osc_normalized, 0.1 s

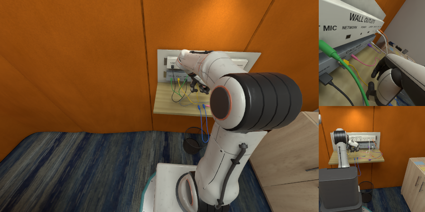R 615 -78 925, 7 -4 -100, 10 -99 5, 5, tips 24 48 154, 25 87 157, 9 61 105, -14 57 92, -30 55 85. Base. Camera 20 162 1418, 67 4 -74, 7 -100 0

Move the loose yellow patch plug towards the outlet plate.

[-0.003, -0.002, -0.036, 0.000, 0.012, 0.021, 0.93, 0.000, 0.000, 0.000, 0.000, 0.000, 0.000, 0.000, 0.000, 0.000, 0.000, 0.000, 0.000, 0.000, 0.000, 0.000, 0.000, 0.000, 0.000]
